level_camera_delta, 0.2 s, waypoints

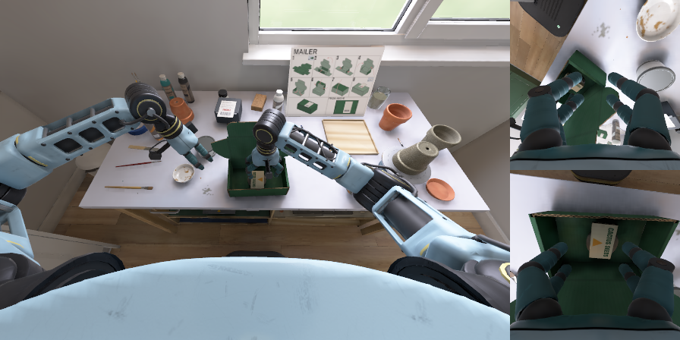R 30 532 307, -3 100 1, -100 -3 -9, 74, tips 19 -45 131, 19 45 131, -19 46 131, -19 -45 131. L -172 453 308, 27 96 2, -64 16 75, 35, tips 18 25 131, 19 -26 131, -19 -25 131, -19 26 131. Base. Head 1 60. Camera 1394, 0 86 50, 100 0 0

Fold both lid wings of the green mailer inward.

R589457495504457519488t500505500i500492500m500492500r500508500 L498494518508523496499t500500500i500500501m500499501r500500500 B500500500 E499500
